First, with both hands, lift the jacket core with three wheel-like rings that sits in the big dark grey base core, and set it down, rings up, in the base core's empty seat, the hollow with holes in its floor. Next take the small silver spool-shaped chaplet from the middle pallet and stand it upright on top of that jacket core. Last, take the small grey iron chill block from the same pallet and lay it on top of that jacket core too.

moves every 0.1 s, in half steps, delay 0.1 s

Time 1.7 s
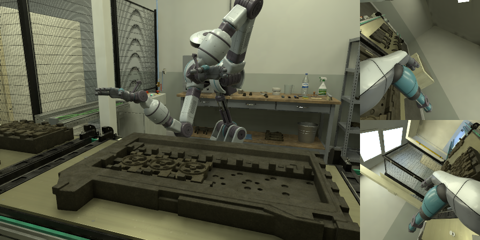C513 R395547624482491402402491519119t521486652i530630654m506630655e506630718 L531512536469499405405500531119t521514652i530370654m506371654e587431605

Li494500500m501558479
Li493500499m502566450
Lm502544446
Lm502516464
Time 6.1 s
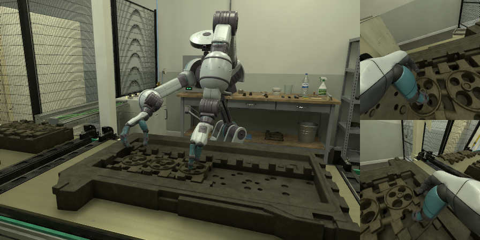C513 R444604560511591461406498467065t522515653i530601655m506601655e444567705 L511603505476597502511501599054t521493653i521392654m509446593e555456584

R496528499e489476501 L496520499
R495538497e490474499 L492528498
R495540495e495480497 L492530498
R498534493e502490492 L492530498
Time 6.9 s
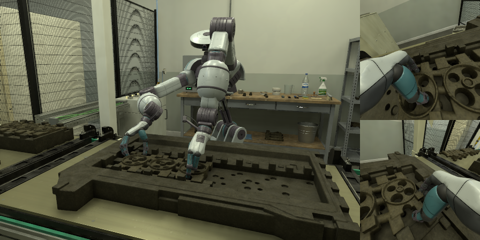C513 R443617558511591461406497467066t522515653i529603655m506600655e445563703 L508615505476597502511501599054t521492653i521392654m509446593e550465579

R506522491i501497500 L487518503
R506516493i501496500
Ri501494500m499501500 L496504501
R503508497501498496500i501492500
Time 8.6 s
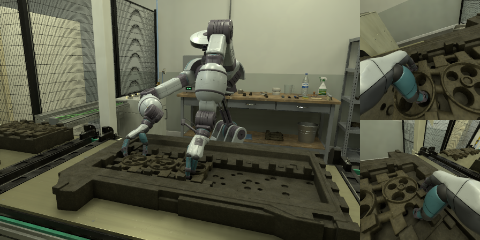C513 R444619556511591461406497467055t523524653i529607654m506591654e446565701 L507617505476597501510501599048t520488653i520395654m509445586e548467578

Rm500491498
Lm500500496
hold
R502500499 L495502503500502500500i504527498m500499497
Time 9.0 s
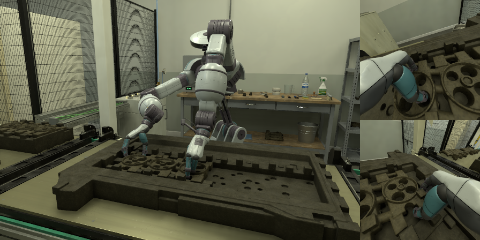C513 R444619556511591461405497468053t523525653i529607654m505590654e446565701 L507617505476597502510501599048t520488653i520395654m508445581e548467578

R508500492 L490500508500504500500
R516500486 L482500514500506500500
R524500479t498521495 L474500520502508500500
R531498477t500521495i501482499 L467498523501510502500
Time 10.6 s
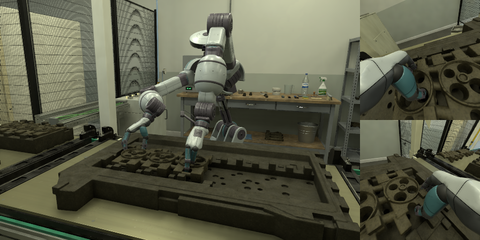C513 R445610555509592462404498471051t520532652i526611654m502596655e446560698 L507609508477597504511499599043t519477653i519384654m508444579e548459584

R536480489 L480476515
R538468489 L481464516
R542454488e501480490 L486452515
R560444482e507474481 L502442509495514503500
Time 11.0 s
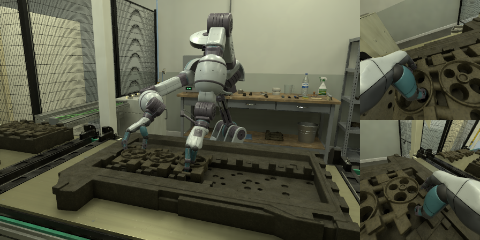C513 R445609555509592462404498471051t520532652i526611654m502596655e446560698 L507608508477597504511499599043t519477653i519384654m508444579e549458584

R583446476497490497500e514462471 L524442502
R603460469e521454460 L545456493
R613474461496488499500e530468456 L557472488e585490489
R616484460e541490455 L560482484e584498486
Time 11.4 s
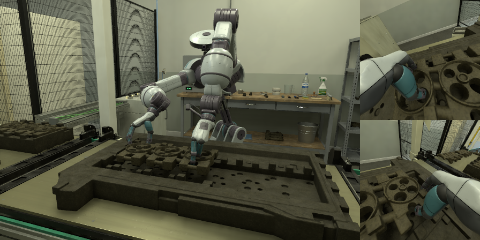C513 R456602552509592462404498473051t520532652i526611654m502596655e449551692 L517600504478597504512499599043t519477653i519384654m508444579e562453584

R613484461e545498454 L557482486e590500486
R613482463e549498455 L557480488e596502489
R612484465e550500457 L558482490e596506489
R605496467e547506462 L550492492e584512488
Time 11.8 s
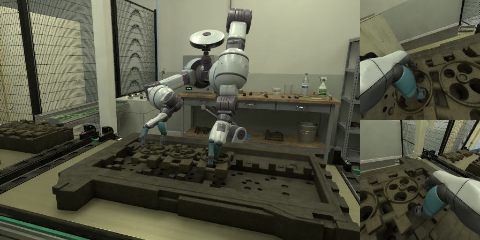C513 R473602546509592463404498472051t520532652i526611654m502596655e458551683 L533601498478597504512498599042t519477653i519384654m508444579e577455581

R590510471e545524470 L536506495e566520486
R568524478e536536482 L514522502
R548526483e523528489 L494524507
R536520489e514516495 L482516512
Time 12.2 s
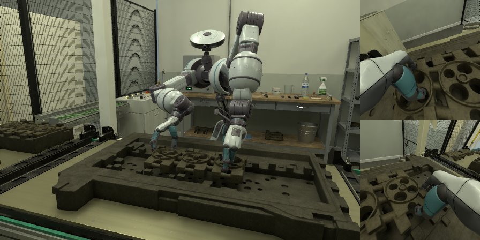C513 R483608542509592463404498472051t520532652i526611654m502596655e465557680 L544607495477597505512498599042t519476653i519384654m508444579e583460577

R533508492 L480504515
R535494492 L481492516
hold
hold
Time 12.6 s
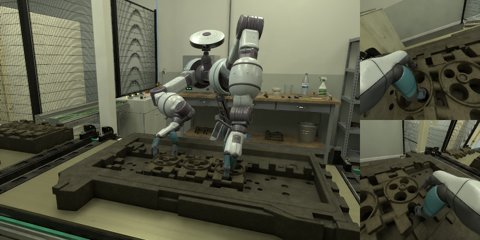C513 R484613542509592463404498472051t520532652i526611654m502596655e466559680 L544611494478597505512498599042t519476653i519384654m508444579e583463575

hold
R530488489 L476488514
R528492489 L476492514
R530496489 L476498512497510503500
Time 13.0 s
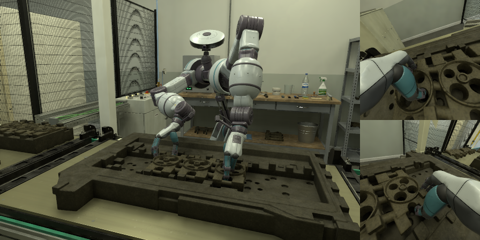C513 R483614542509592463404498472051t520532652i526611654m502596655e466559680 L544612494478597504512498599042t519476653i519384654m508444579e582463575

R532498490 L476498512
R530500489 L478498513
R527498492 L482496512
R516500494 L490498508497508503500
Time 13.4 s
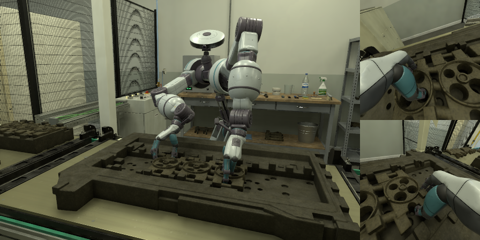C513 R483616542509592462404498472051t520532652i526611654m502596655e467561680 L544615494478597504512498599042t519476652i519383654m508444579e581466574

R503498497 L495496503497504503500
R496498499 L500496500497502503500
R492498500e485494509 L502496499498502501500
L504498501498502501500
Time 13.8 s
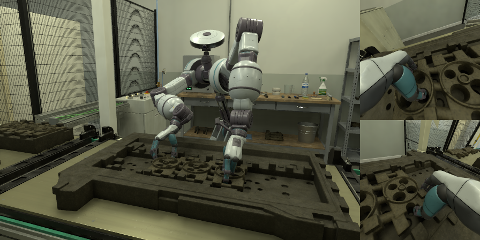C513 R482616542510592462405498469051t524528653i528607654m504592655e465561681 L544615493477597504511499599044t521480653i519388654m508444579e582466573

Ri501483499m501493498 Lt501480497i504532498m500500499
hold
hold
Rt499510498i501492500m501497499
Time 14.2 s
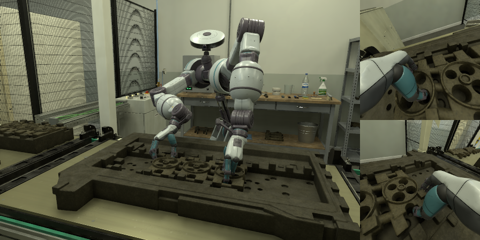C513 R481616542511592462405498469051t525527653i528607654m505591654e464561681 L545615493476597504512499599044t522481653i520389654m509444578e583467573

Rt500501500i500500501m500500501
Rt500499500i500501500m500501500
hold
Rt500499500i500501500m500501500
Rm500501500
Rt500496500i500504500m500505500
Rt500495500i500504500
hold
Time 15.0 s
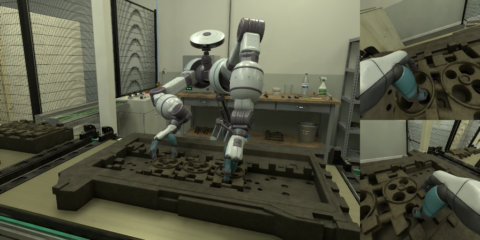C513 R481616542512592462405498467060t525523653i528611654m504596655e464561682 L545615493476597504512499599044t522481653i520389654m509444578e583467573

Rt499496500i501500500m500502500
R497492503t498495500i502498500m501504500
R496480507t498496500i502497500m501503500
R497472512t498497500i501497500
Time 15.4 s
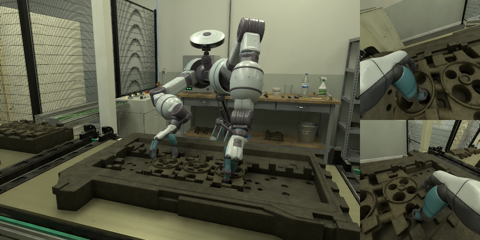C513 R481616542512592461406498467068t523517653i529612654m505600655e463560682 L545615493476597504512499599044t522481653i520389654m509444578e583467573

R497470514i500497500
R497464514t499499500i500497500
R497454512i500497500
R498438510i500497500e483466502 L506496501
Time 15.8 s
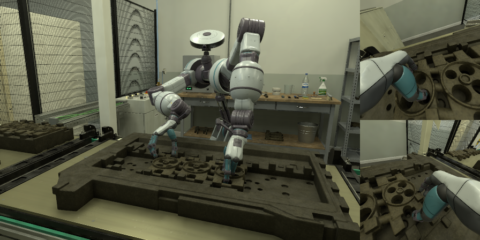C513 R480608545511591461406498467068t522516653i530608654m505601655e460558684 L545615493476597504512499599044t522481653i520389654m509444578e583467573

R496422509i500497500e484454500 L517496496
R488416522i500497500e472456511 L531496491t499479497i504530498
R474424543i500497500e451446531 L542498488t495479497
R462444567i500497500e433442551 L552498484e539506500
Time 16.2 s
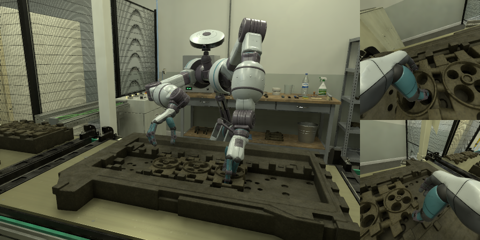C513 R478593548512591461405498467066t522515653i530604654m505601655e453548687 L547615492476597504512499599045t528484654i522394655m509444578e588468573

R450454580i500497500e427456568 L561496481
R449466586e431478577 L568496478t489476496
R447468587e434486580 L570496479
R448468588e440486582 L568496476
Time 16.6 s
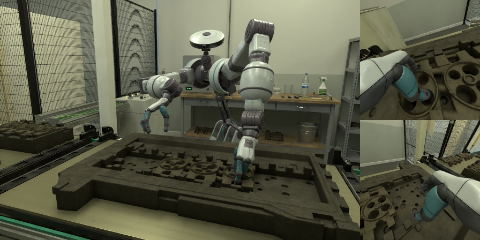C513 R467583566511591461405498467065t522515653i529601654m505601655e438541703 L558615488476597504511499599046t528486654i522395655m509444578e600470573

R446470589e445488585 L566494478
R444468589e449486586 L556494481
R446470589e453486587 L545496487t489476496
R446472589e459486588 L529496493
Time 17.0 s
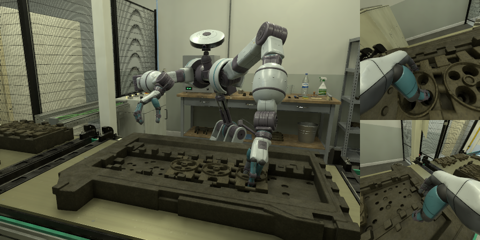C513 R455576585511591461405498467065t522515653i529601654m505601655e426538723 L568615485476597504511499599046t527486654i522396655m509444578e612474574

R444470589502500500500e463484589
R457478570e474488570 L511496497
R481492534
R499496506502502500500 L507496498498502500500t489475496i504524498
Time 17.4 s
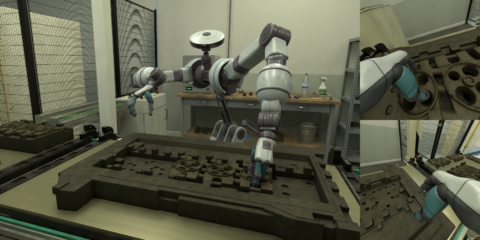C513 R445571601511591461405497468065t522515653i529601654m505601655e421536737 L571615484476597504511499599046t526486654i521395655m509444578e614474574

hold
hold
R500500502 L503494495498502500500t488476496
L502496492498498500500
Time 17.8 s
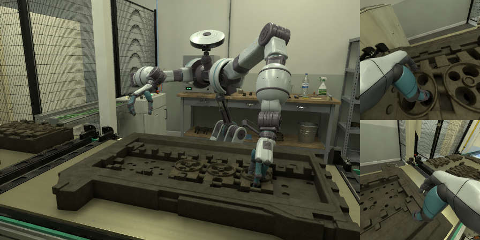C513 R446571601511592462405498468065t522515653i529601654m505601655e421536737 L571615484476597503510499600046t525486654i522396655m509444578e612473574

L498496491498496500500
L498496491498498500500
L499496489496498499500
L499496489496496499500
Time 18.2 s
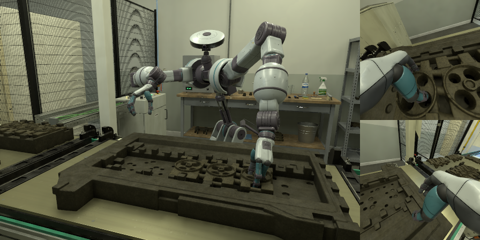C513 R446571601511592462405498468065t522515653i529601654m505601655e421536737 L570615483476597503505498600047t521487653i522397655m509444578e605472573

L497498489496496499500t495474497
L497498489496498501500
L496498491
hold
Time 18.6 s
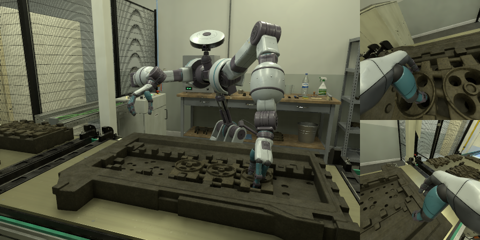C513 R446571601511592462405498468065t522515653i529601654m505601655e421536737 L570615482476597502501498600047t518489653i523398655m509444578e602471573

Lt500473497i502520498
R499502498 L498498493496502499500
hold
hold
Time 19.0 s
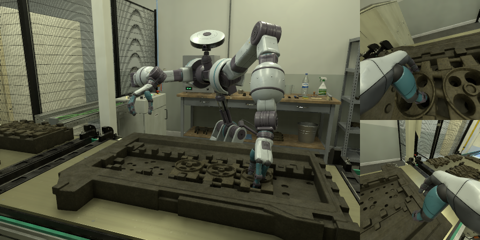C513 R446571601510592462405498468065t522515653i529601654m505601655e421536737 L570615482476597502501498600047t518489653i522398655m509444578e601471573

L491498496t501473497
L485498496
L478498498
L473500501t505473497
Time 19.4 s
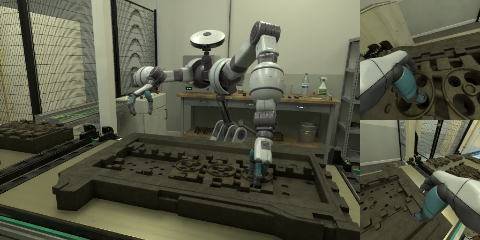C513 R446571601510592462405497468065t522515653i529601654m505601655e421536736 L569614482477597502501498600047t515488653i521398655m509444578e599471572

L469500500
L467500502t509474498i504525497
hold
hold
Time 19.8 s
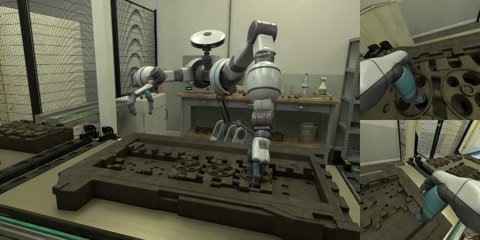C513 R446571601510592462405497468065t522515653i529601654m505601655e421536737 L567614483477597501500499600047t513487652i520397655m509444578e595470572

hold
hold
L487500495497498503500
L489500493497494503500
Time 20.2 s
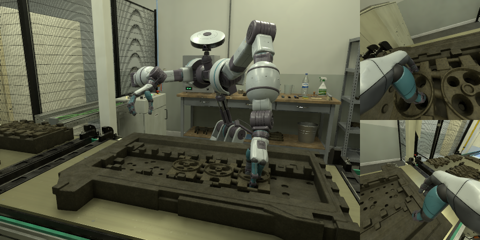C513 R446571601510592462405497468065t522515653i529601654m505601655e421536737 L566614483477597502501499600047t514488653i520397655m509444578e595470572

L491502494496494501500
L494502492496492501500
L496502493496492501500
L500502492496490501500
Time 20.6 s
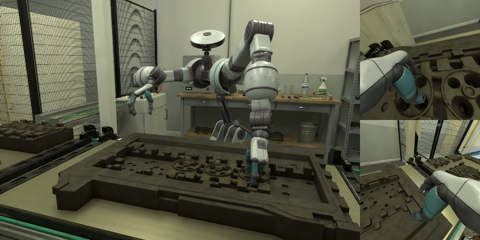C513 R446571601510592462405498468065t522515653i529601654m505601655e421536737 L566614483476597500496499600047t512489652i522399655m509444578e591469572

L505502489496490499500
L509502488496492499500t511472498i501521497
L516502487496492501500
L520502487
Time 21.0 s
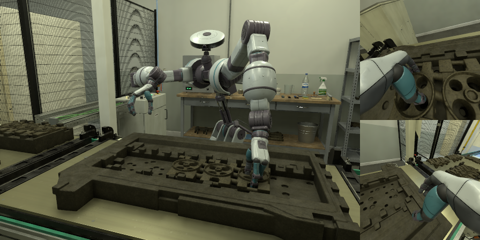C513 R445571602511592462405498468065t522515653i529601654m505601655e421536737 L567614482476597499492499600048t514491653i523402655m509444578e589469572

L518502486i500517498
L515502489
L511502490498494500500
hold
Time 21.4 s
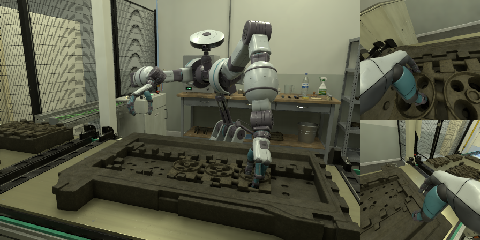C513 R446571601511592462405498468065t522515653i529601654m505601655e421536737 L569614482476597499492499600049t516492653i524403655m509444578e591470572

hold
L510502492498498500500
L514502493498502500500
L518502494498504500500
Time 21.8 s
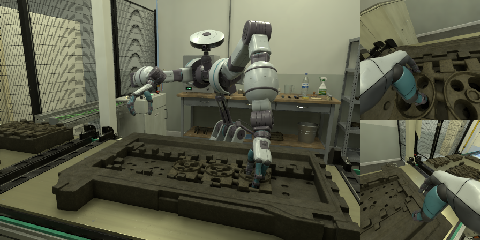C513 R445571601511592462405498468065t522515653i529601654m505601655e421536736 L569614482476597499492499600049t517493653i524403655m509444578e591470572

L518502494498504500500
L518502494500504500500
L517500496500506500500
L517500498500506500500t501469497
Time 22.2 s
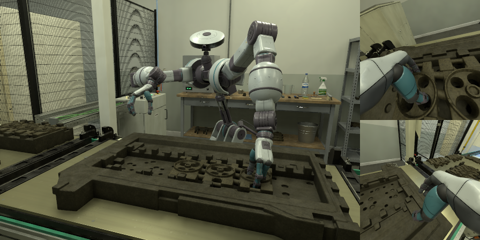C513 R445571601511592462405498468065t522515653i529601654m505601655e421536737 L571614481476597500499500600049t522492653i524402655m509444578e601471573

L517502498500506500500
Lt498471496i500519497
hold
Lt495472496i501520497
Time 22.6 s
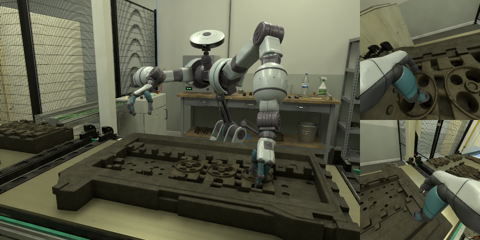C513 R445571601511592462405498468065t522515653i529601654m505601655e421536737 L572614481475597500503500600048t524490653i523400655m509444578e605472573

hold
R500500500
R495498513501502502500 L513500497500502498500
R484496529501504504500 L518500494500506498500t494472496i502521497
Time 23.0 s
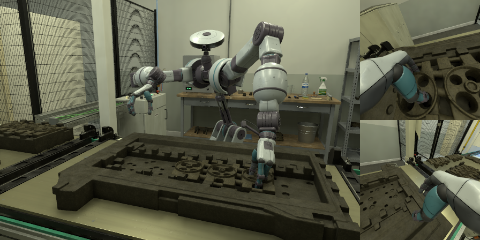C513 R445571602510592462405498468065t522515653i529601654m505601655e421536737 L572614481475597500502500600048t523490653i522400655m509444578e605472573

R470492552502506507500e486490546 L522500493500508500500
R459490570502508507500e484486562 L526500494500508500500
R454488583504512509500e483484574 L526500494t491472496
R450492590504512509500e484486577 L526500494500504498500
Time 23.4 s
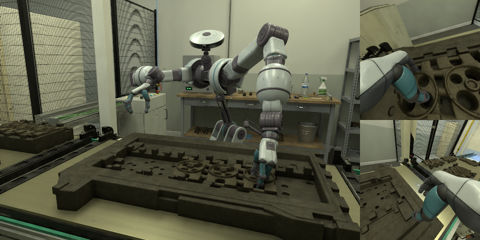C513 R437570614504593462404493474065t522515653i529601654m505601655e417534750 L574615481475597501506500600048t525490653i522400655m509444578e613475574

R448492590506512510500e486486579 L525498498500508498500t489472496i503521498
R446490591506512510500e490486580 L526498503500514498500
R448484590504512509500e496482581 L522496502500514500500t488471495
R449488592506514510500e498486582 L523494500500510500500t487472496i504523497
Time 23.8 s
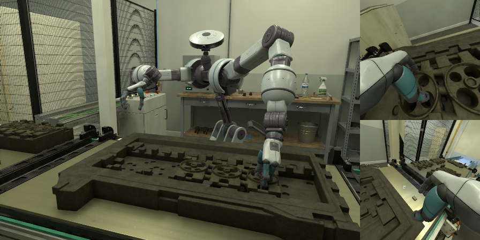C513 R425568634494593465403487482065t522515653i529601654m505601655e415531768 L577615481476597503511500599048t525489653i522399655m509444578e623478576

R447490592506514510500e500488579 L523494498
R446492591506512510500e502488581 L527494492499502498500t499473497i501524497
R448490590506512510500e506488582 L534494488499498498500
R450488588506512510500e508490581 L543494486498494500500
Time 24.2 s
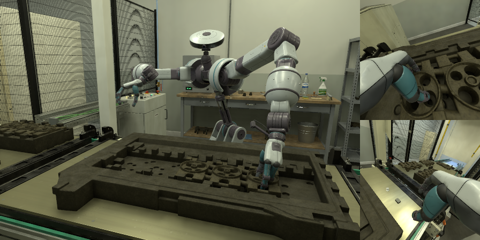C513 R414566652485594468402481490065t522515653i529601654m505601655e415529782 L578615481476597504512499599048t527490653i525399655m509444578e626479576

R453484587504512509500e513490580 L554494481498494500500
R454488589504514509500e516492583 L568492478499494498500
R456482590505514512500e519492579 L581492473
R459484587505512512500e522494576 L594492471
